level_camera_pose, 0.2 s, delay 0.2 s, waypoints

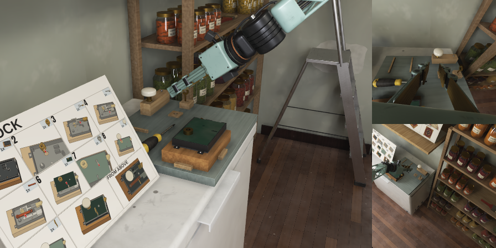R -21 407 1112, -65 61 45, 57 0 82, 34. Camera 559, 0 43 90, 100 0 0
R495602528435561545557500582034

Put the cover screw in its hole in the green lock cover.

R490602550437561548561500579030
